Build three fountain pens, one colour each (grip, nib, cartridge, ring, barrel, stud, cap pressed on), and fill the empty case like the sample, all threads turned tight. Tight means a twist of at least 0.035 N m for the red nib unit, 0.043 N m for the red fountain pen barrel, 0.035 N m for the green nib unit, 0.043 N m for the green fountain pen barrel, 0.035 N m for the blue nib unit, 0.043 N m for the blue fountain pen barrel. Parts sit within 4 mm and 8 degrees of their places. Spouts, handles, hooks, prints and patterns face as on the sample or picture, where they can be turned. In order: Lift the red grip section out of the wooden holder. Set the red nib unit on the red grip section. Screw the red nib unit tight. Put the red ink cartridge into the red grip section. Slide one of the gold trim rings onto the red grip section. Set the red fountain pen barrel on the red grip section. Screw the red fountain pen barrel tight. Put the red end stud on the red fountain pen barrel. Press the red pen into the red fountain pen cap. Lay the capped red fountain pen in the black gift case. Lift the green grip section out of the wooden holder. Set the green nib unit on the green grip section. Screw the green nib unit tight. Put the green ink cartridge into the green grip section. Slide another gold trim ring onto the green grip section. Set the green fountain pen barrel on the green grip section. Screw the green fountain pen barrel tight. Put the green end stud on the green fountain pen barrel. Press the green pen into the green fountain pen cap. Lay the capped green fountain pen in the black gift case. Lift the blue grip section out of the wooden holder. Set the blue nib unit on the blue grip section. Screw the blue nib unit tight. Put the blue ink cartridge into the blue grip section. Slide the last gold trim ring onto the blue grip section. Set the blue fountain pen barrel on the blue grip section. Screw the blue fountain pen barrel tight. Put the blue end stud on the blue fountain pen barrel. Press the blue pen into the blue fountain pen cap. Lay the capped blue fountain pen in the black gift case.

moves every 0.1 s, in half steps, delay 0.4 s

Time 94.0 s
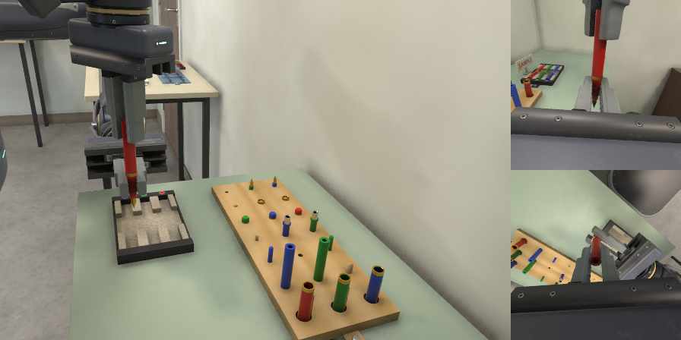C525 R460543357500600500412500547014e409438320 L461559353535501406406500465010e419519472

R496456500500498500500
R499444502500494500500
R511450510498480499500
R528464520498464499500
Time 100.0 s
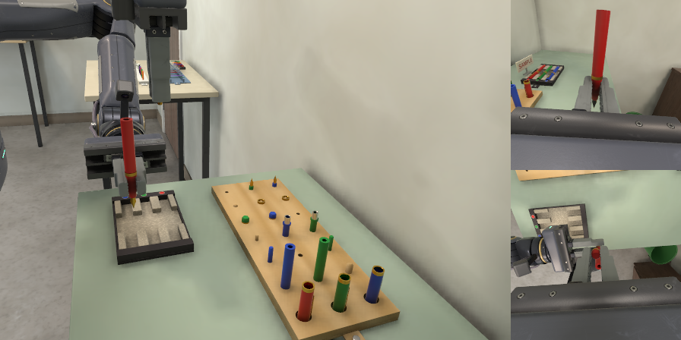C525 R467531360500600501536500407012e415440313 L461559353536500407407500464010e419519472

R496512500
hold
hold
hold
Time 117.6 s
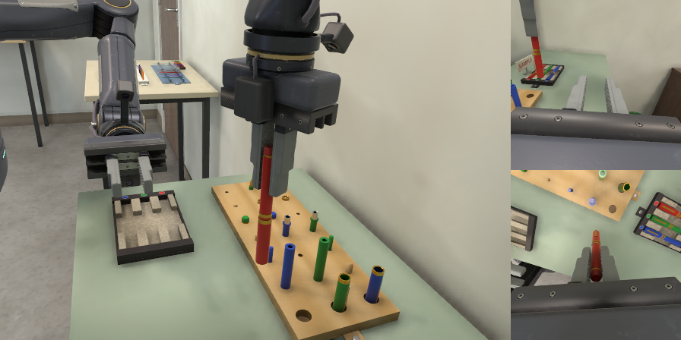C525 R500549340501600500578500438013e436452313 L461559353535501407407500465026e419519472

R414512527500446500500
R430508540499452502500
R453504542499466502500
R470502539500480500500
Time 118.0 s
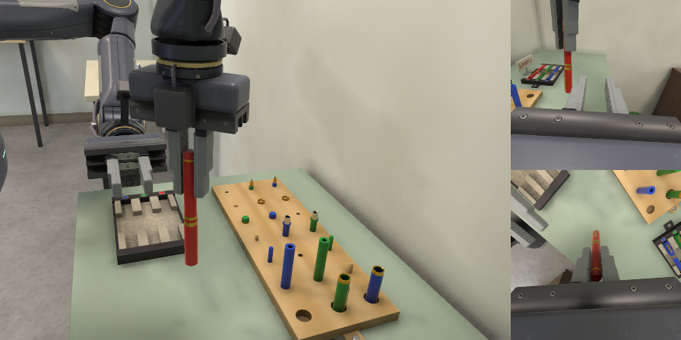C525 R478553342500600500598500479013e426446308 L461559353536501407407500464026e419519472

R482500529500490500500
R488498521
R494498513
hold
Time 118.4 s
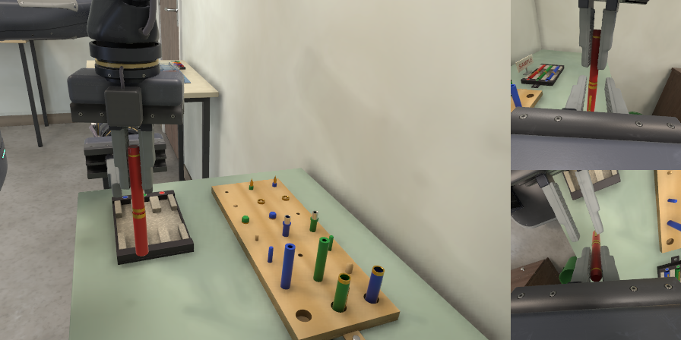C525 R463555350500600500599500514013e422444308 L461559353536501407407500464026e419519472

hold
hold
L498498499500500500497
L498498499500500500497
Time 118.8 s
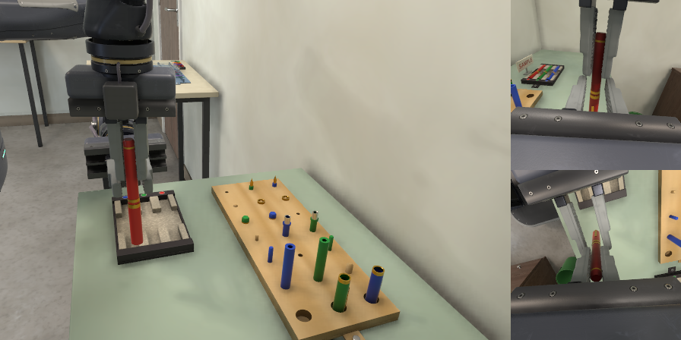C525 R461555355500600499598500519013e423444310 L461559353536501407407500464026e419519472

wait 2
L497500501500500500497
hold
L497498501500500500497
hold
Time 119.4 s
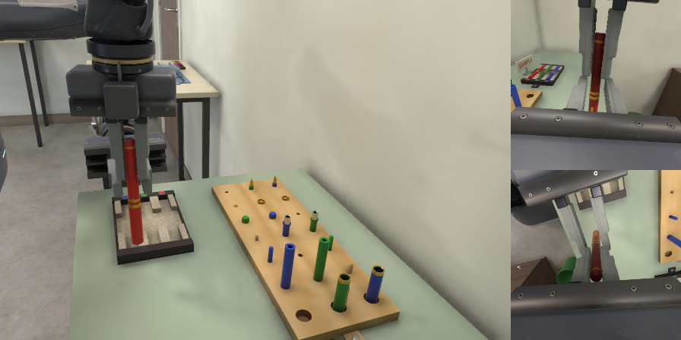C525 R461555355500600500598500518013e423444310 L461559353536501407407500464023e419519472

L498498499500500500497
hold
L498500499500500500497
hold
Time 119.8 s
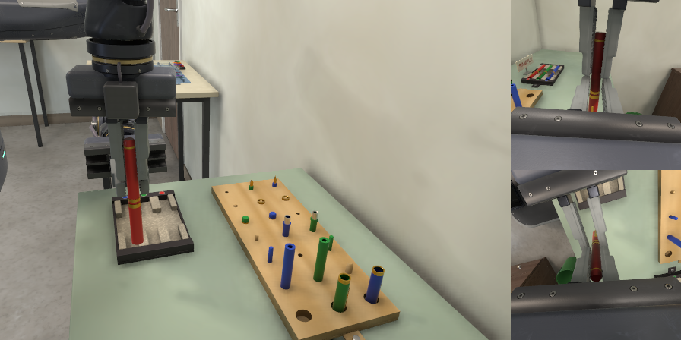C525 R461555355500600500598500518013e423444310 L461559353536501407407500464017e419519472

L497498501501500498497
hold
L498498499500500500497
hold
L497500501500500500497
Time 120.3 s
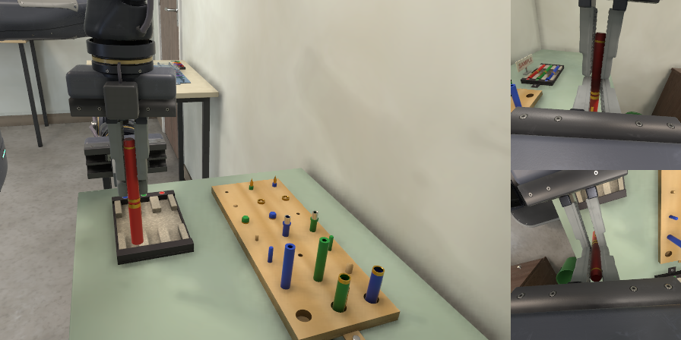C525 R461555355500600499598500518013e423444310 L461559353536501407407500464013e419519472

hold
hold
hold
R498498499500500500510
R498498499500500500509 L498498499
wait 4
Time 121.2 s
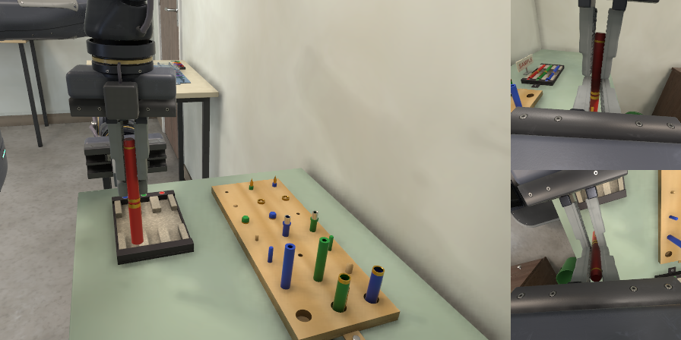C525 R461555355500600500598500518013e423444310 L461559353536501407407500464012e419519472

R500498496
R502498486
R512500475
R528502465
R546504473 L498502504504500502500
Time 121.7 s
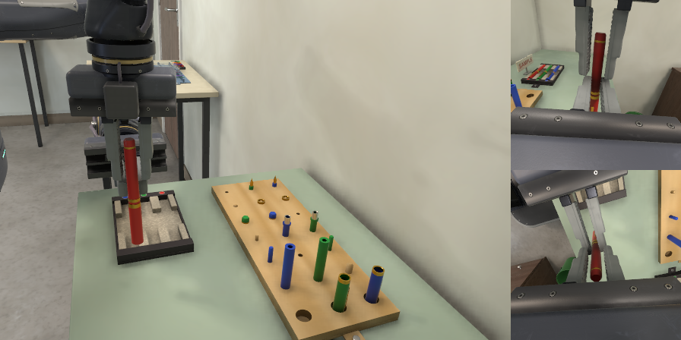C525 R461555354500600500598500518022e423444310 L461559353536501407407500464012e419519472

R563508497 L497504505512500503500
R575512525500498500500 L500510513528498507500
R580512547501496498500 L502518523547496513500
R579512558501494498500 L501524534558494517500
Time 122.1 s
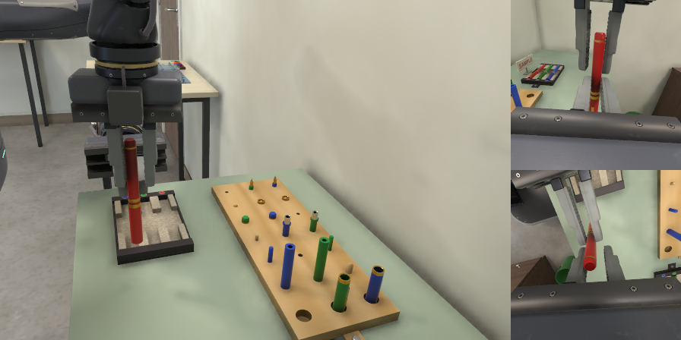C525 R464555349500600500598500518023e422444308 L461559353536501407407500464013e419519472

R578512559500494500500 L502526543562496519500
R580514560500494500500 L505530555566496520500
R579514558501492498500 L507532565565494518500
R578512559499492497500 L505530569565494518500e490426451
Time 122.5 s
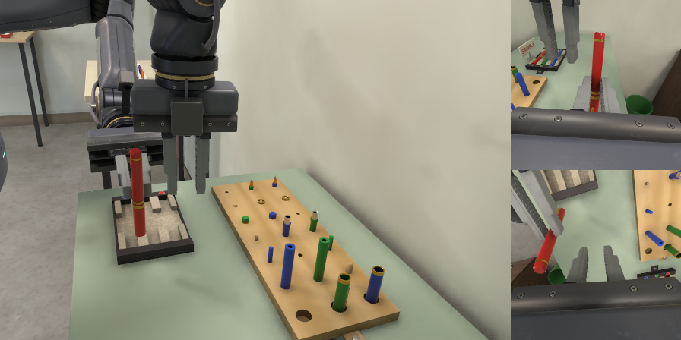C525 R480558354500600500598500520022e434450313 L462562357536523410407502463013e418507472

R578512559499492497500 L506532571564494519500e498446448
R582514561501492498500 L505536573566494520500e509462440
R582516559501492498500 L502540570567494521500e521478428
R572524552501494498500 L501540558562494519500
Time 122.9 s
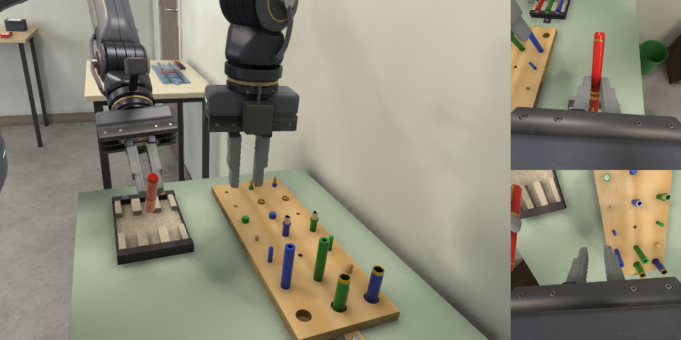C525 R498561366499600500597501525022e448461323 L463568368533567433408507462013e415482463

R561536545501494498500 L499542544557496516500
R543550531501494498500 L498540528543496512500
R521562517501494498500 L497534512526498506500
R505562504 L496526505
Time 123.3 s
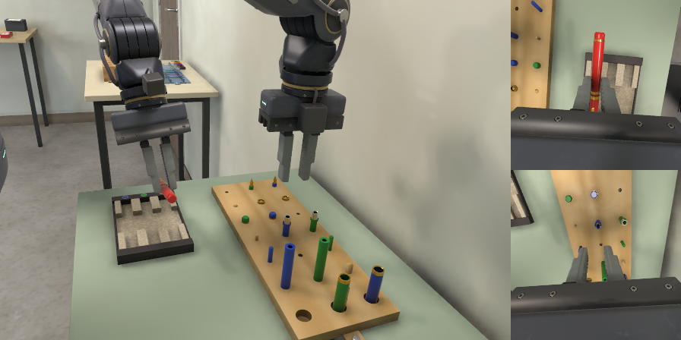C525 R516565379499600500595501531022e459475335 L464576384523594474408512462013e416473450

R500552500 L496516503502500501500
R497538501 L497508501500500500500
R497528501
R498518499 L498500499
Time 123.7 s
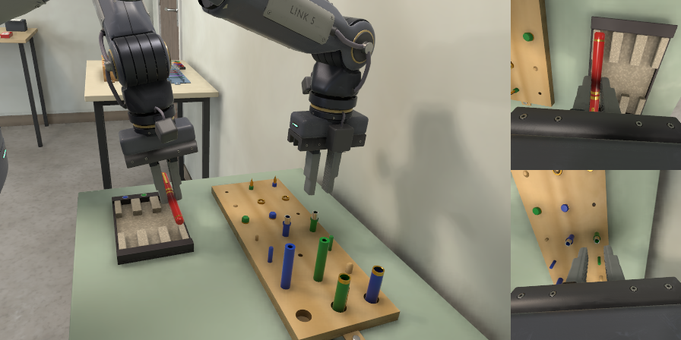C525 R526576386499600500594501535022e465491344 L465584390515599506408516464013e422475436

hold
hold
hold
hold
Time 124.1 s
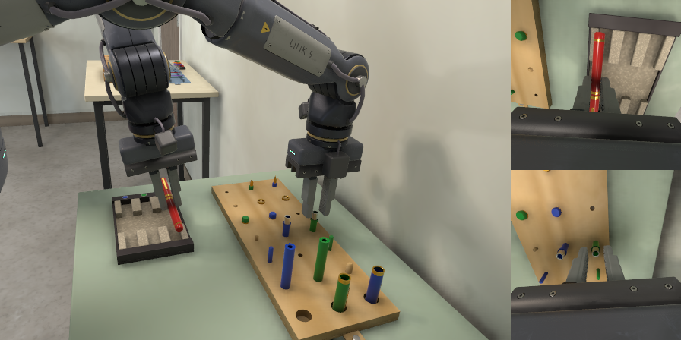C525 R526585387500600500593500536022e467496345 L464587391514599507408516465013e423477435

L497498501500500500508
L496502503502500505500
L495506506502500510500
L495510506501500512500
L495508506503500512500
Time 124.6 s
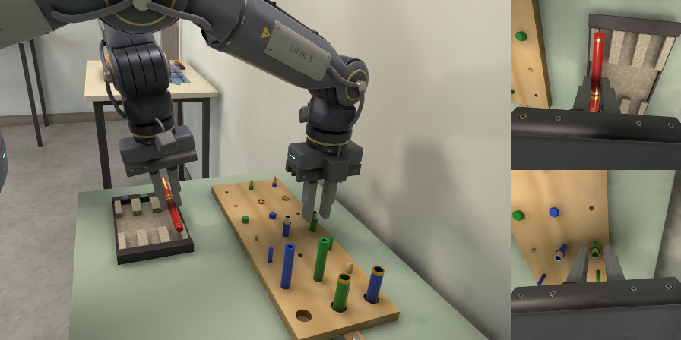C525 R526586386500600500594500535022e467496345 L464587391514599507408516465013e423477435

L495508506502500510500
L496510503
L497510501
L499510502
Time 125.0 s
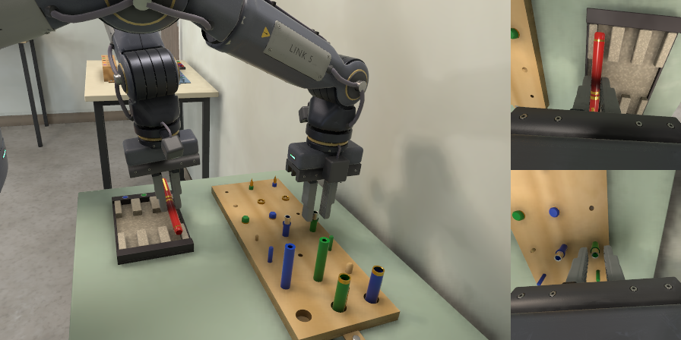C525 R527586386500600500594500535022e467496345 L464589392507599509407510465013e425479436

L499510502
L498510499
L500508496
L501508494
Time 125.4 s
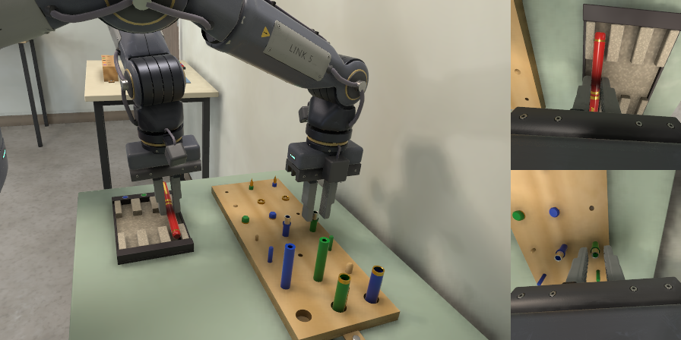C525 R526586386500600500594500535022e467496345 L463591392504600509407507465013e426482436

L497498501
L496498505
hold
hold
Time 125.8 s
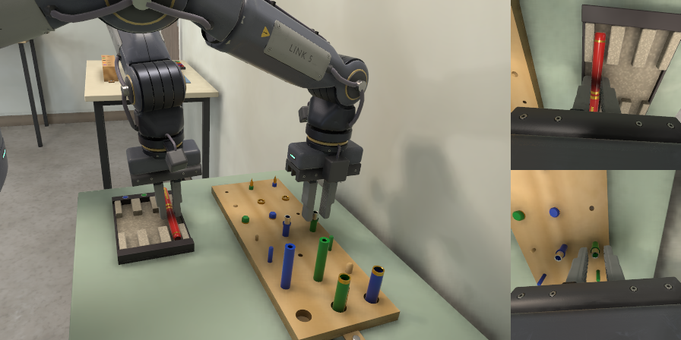C525 R526586386500600500594500535022e467496345 L464593392504599509407507465013e427483435

hold
hold
L498490499
L498484499
L498482499
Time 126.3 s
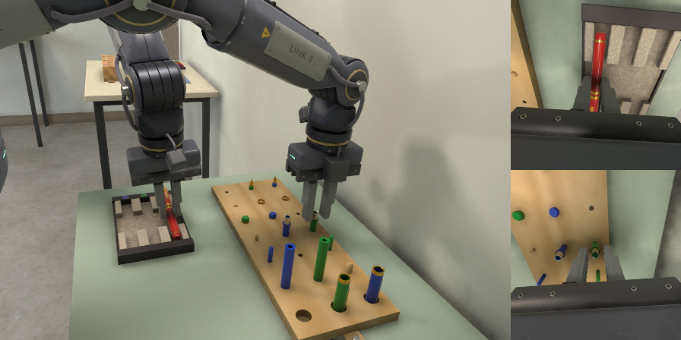C525 R526586386500600500594500535022e467496345 L464593392504599509407507465013e427483435

L498484499
L498488499
hold
hold
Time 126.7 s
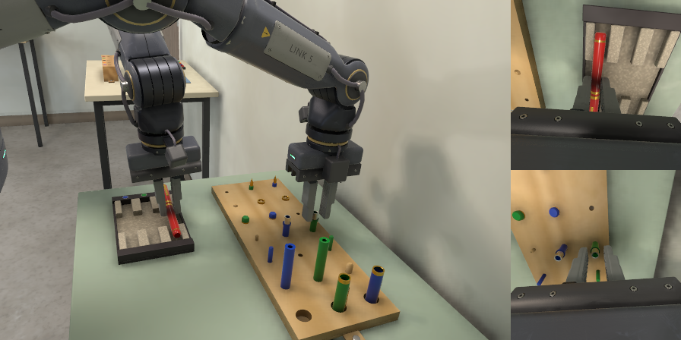C525 R526586386500600500594500535022e467496345 L464591392504599509407507465013e426482436

hold
L499496497500500491500
L500492496501500480500
L501490494500500476500
L501490494500500478500
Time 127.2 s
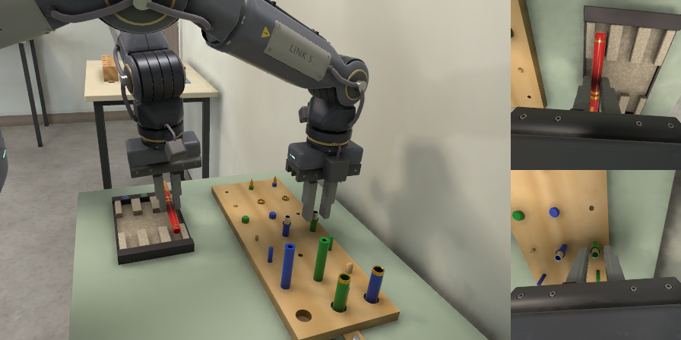C525 R526586386500600500594500535022e467496345 L464589392504599509407507465013e425481436

L499494497500500487500
hold
hold
L497500501502500501500
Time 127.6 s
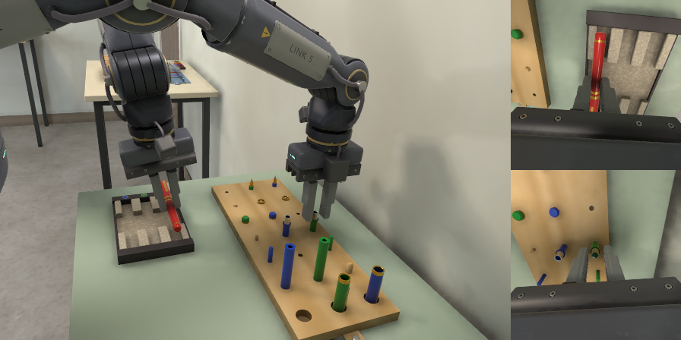C525 R526586386500600500594500535022e467496345 L464588391516598509408518465013e423477434

L497502501508500502500
L496504503512502503500
L496508503
L499510502502500501500
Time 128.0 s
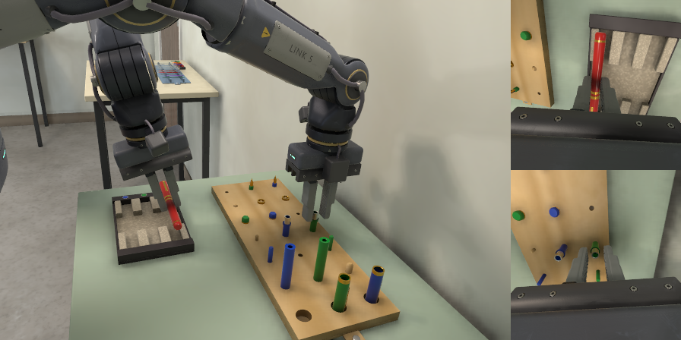C525 R526586386500600500594500535022e467496345 L464587391521597509409523465013e422474432

L499510502
L497510501
L498510499
L500508496
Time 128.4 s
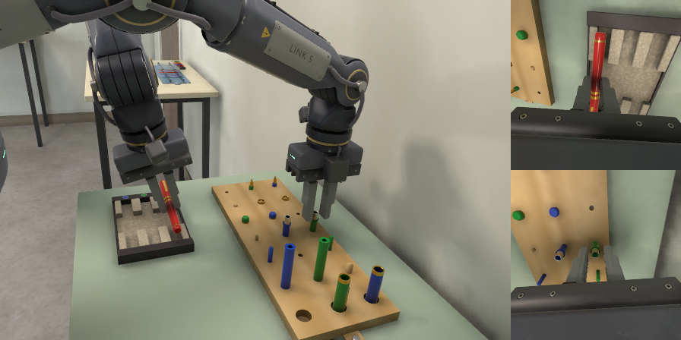C525 R526586386500600500594500535022e467496345 L464588391520597515409524467013e423476429

L500508496
L499508497496500498500
L500508500493500497500
L498508504491500496500
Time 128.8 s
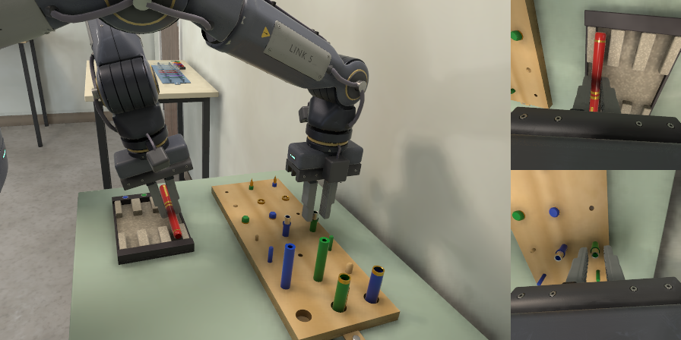C525 R526586386500600500594500535022e467496345 L464591391520597515409523467013e424477428

hold
L497500501498500499500
hold
hold
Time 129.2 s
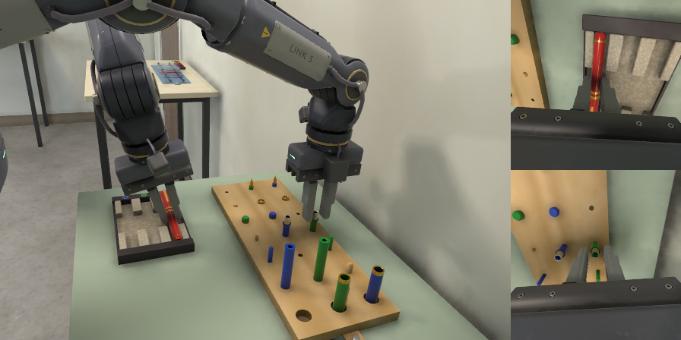C525 R526586386500600500594500535022e467496345 L465593390520597512409523466013e425478429

R497498501500500500478 L497500501500500500510
L497500501500500500505
hold
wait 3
R498496499 L498496499
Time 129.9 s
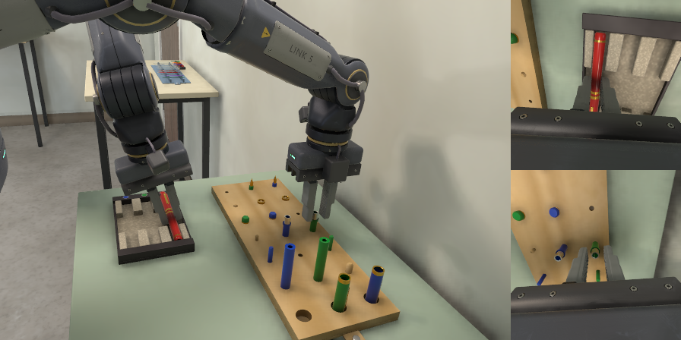C525 R526586387500600500594500535022e467497345 L464594390522597509409524465013e425478430

R498490499 L498494499
R498482499 L496490498
R497472501 L494482499
R497466501 L492476498
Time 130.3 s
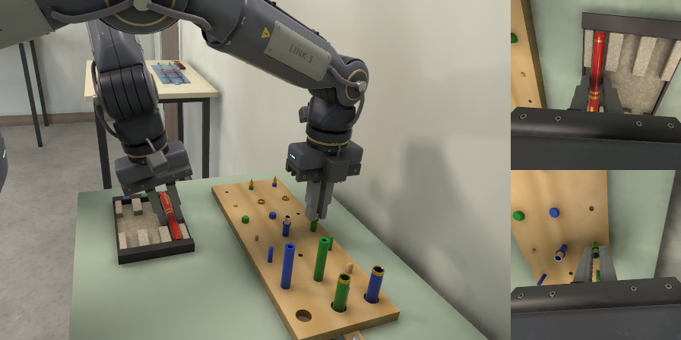C525 R526586387500600500594500535009e467497345 L464594391522597510409524465018e425478430

R496472500 L492476498
R497482501 L492476498
R497488501 L494482499
L498488499
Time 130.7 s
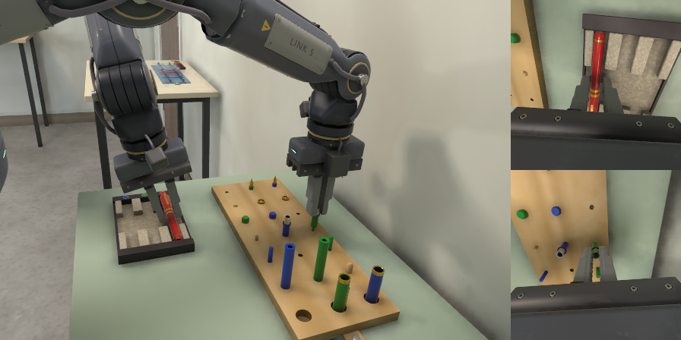C525 R527583386500600500594500535009e467495345 L464592390522597510409524465018e424477430

R498498499 L498494499
hold
hold
hold
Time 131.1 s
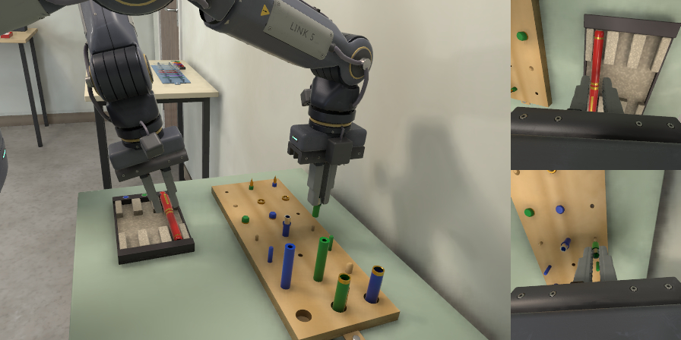C525 R526579387500600500594500535009e466492344 L463587390522597510409524465018e422474431

L497496501500500500512
R497496501 L497490501498500499500
R497488501 L498478499490502497500
R494476499 L498470495478502494500
R477460491 L499462488463504489500
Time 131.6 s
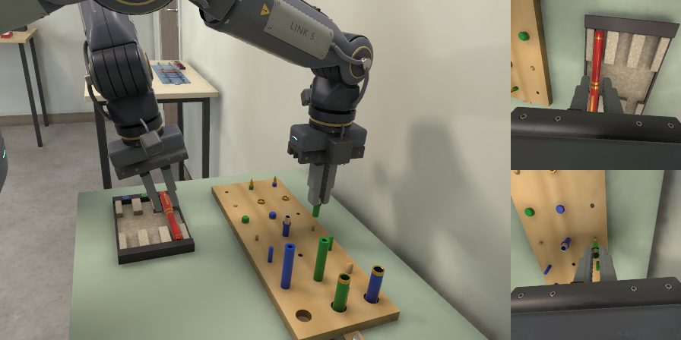C525 R527579386500600500594500535009e466492344 L463586390521597510409524465018e422474431

R458448482 L501458480451506487500
R438444472 L499456466442508486500
R420446464500504500500 L498458453437508483500
R411452460500520500500 L496460438435508482500
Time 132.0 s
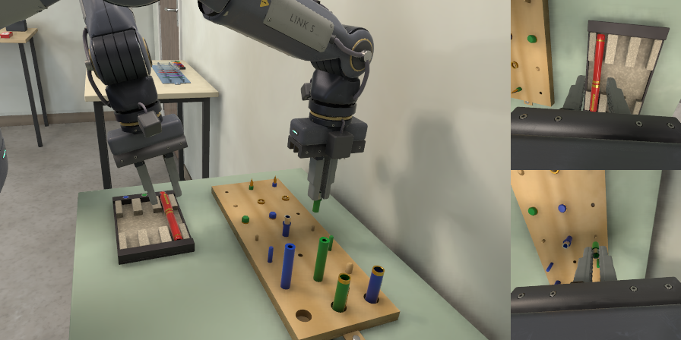C525 R526575386500600500594500535009e465491344 L463581389525597498409522464030e419471436

R409456459499538502500 L495464427437508483500
R409456459499558502500 L492468423437508483500
R409456459499572502500 L490468424437508483500
R408456460501578503500 L493468432437508483500
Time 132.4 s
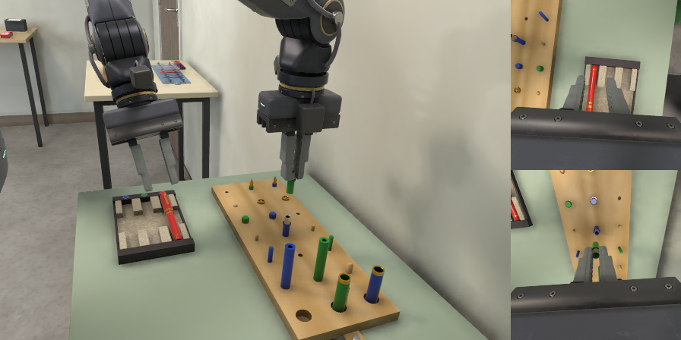C525 R511564380501600500595499532009e458473335 L463572381534583456410516460030e413471454

R408456460501580503500 L495470442437508483500
R408458460499580502500 L493472455439508484500
R406460460500580500500 L490474464444506487500
R410468461499578502500 L493480477459504489500
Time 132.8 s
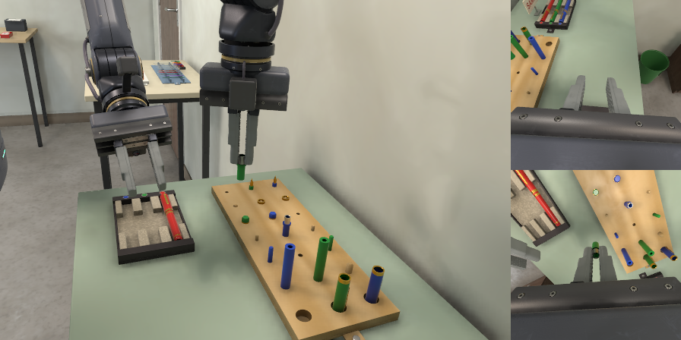C525 R492555371501600500599499487009e444456327 L462565364538549422408508461030e415475454

R417480465499576502500 L496488485475504492500
R437500474499568502500 L498496495488502497500
R457520484499554502500 L498498499
R477534493499532502500
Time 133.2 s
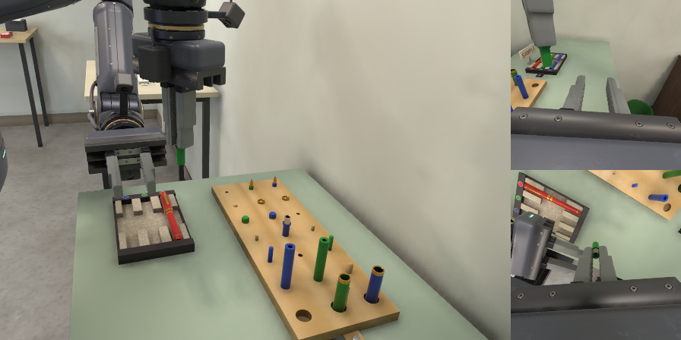C525 R472546362501600501575500434009e426444319 L461560355537508407407501463030e423497461

R492538498500512500500
R497534501
R498524499
R498512499
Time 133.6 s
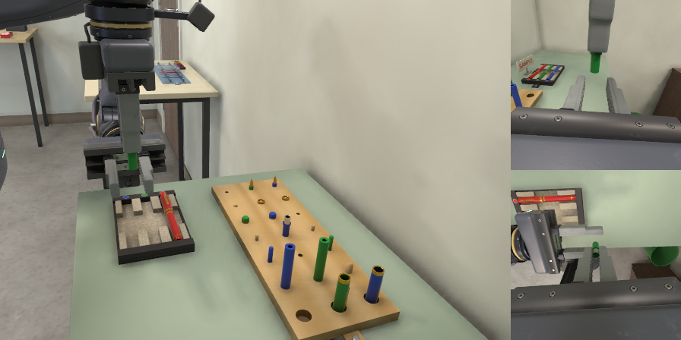C525 R460548357500600500538500407009e415440314 L460559354536500407407500464030e424504462

hold
hold
hold
L498500499500500500470
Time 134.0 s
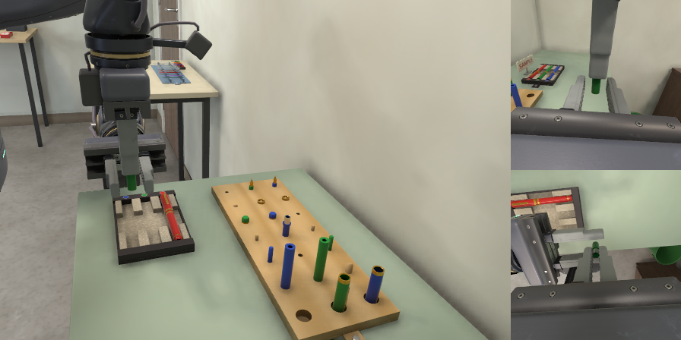C525 R459555357500600500536500407009e419441317 L460559354536500407407500464030e424504462

hold
hold
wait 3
L497498501
hold
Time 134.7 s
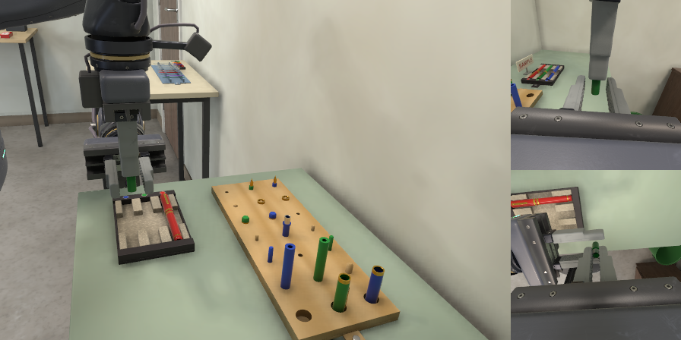C525 R459555357500600500536500407009e420441317 L460559354536500407407500464023e424504462

hold
hold
R498498499500500500513
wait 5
R497494501
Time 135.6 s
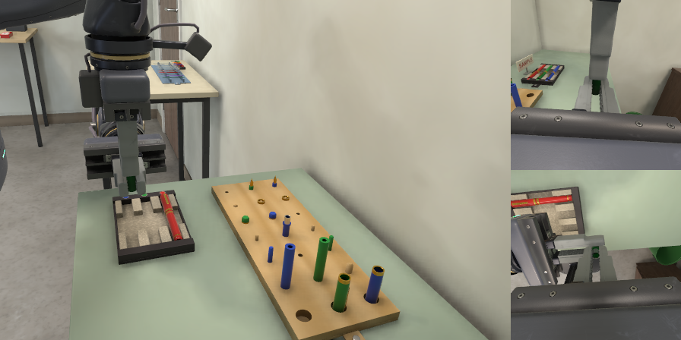C525 R459555357500600500536500407009e419441317 L460559354536500407407500464010e424504462

R497482501
R501468503
R505458504
R518462518
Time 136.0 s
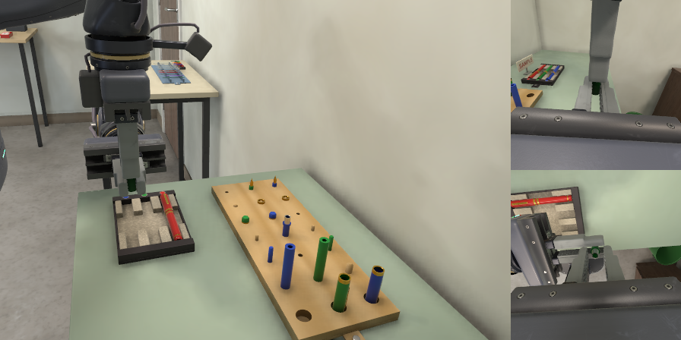C525 R459555357500600500536500407022e419441317 L460559354536500407407500464010e424504462

R541476535
R561492549 L500498500503500495500
R574508560 L500498500505500485500
R578524564 L498498499512500466500
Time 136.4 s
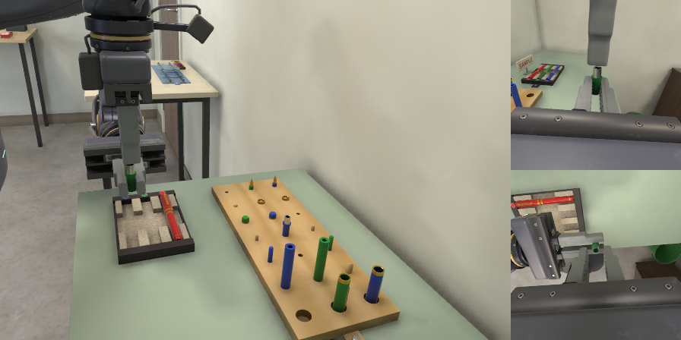C525 R460548357500600500536500407022e416441315 L460559354536500407407500464010e424504462

R576536563 L497500501521500446500
R566542565 L497500501528500427500
R557546576 L496498500533500412500
R546550584 L496498498537500405500
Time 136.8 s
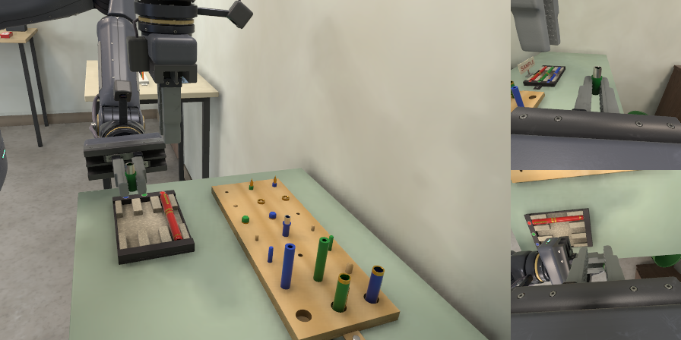C525 R473546367499600500536500407022e425444323 L461559354536500407407506464010e424504462

R534550587 L498498499537500405500
R525552592 L498498499538500403500
R520550592 L498500499539500405500
R520552594 L498500499539500405500
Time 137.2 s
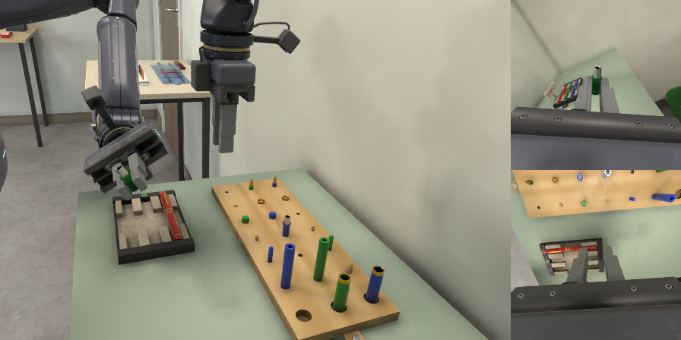C525 R488556382499600500536500407022e440454338 L461559354536500407425559471010e424503460

R519554591 L498498499538500403500
R515562580 L498498499539500401500
R511570561 L497500501537500405500
R505568536 L496498498537500405500
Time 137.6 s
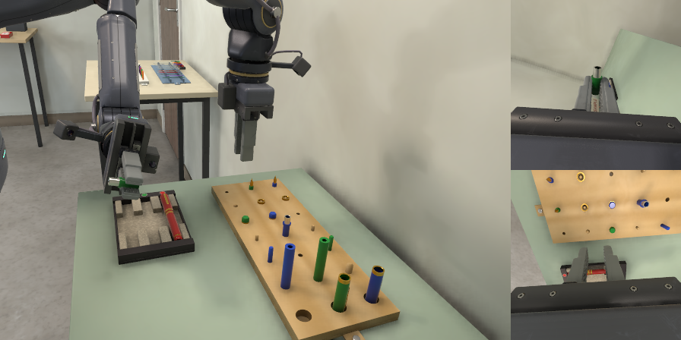C525 R495567402499600500536500407022e449467354 L461559354536500407484599494010e425501458

R502556514 L498498499537500405500
R500538500 L498498499532500420500
R499522497 L498498499521500448500
R498510499501500498500 L497500496513500468500
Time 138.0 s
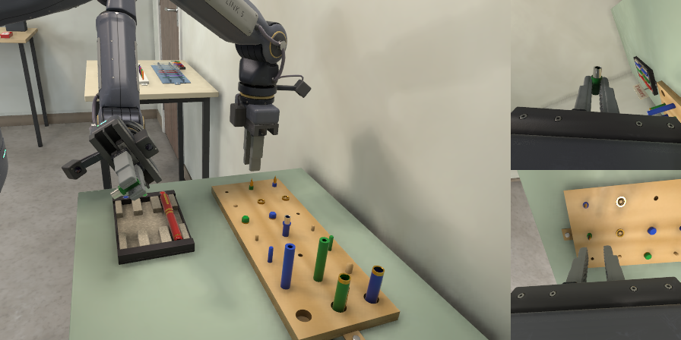C525 R499581419499600500536500407022e453484369 L461559354536500407555581521010e426499456

R498506499 L497502496509500476500e505488480
R498506499 L496504498509500476500e515452418
R498506499 L496502498509500476500e515422343
L499496497510500474500e504430316
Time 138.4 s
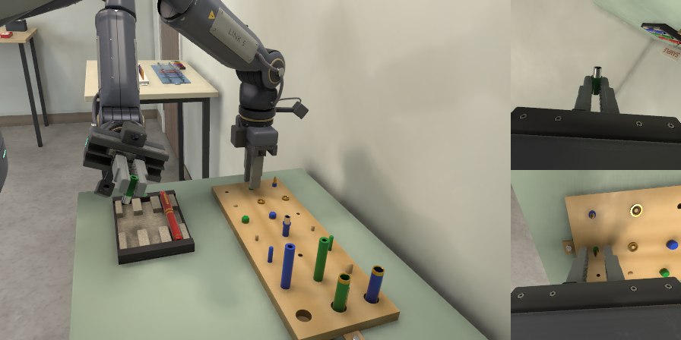C525 R499590421499600500536500407022e454491371 L461559354536500407588533534010e426497454

L503494499509498476500e492462332
R498498499 L502494501505498485500e490486391
L498496499501500494500
hold
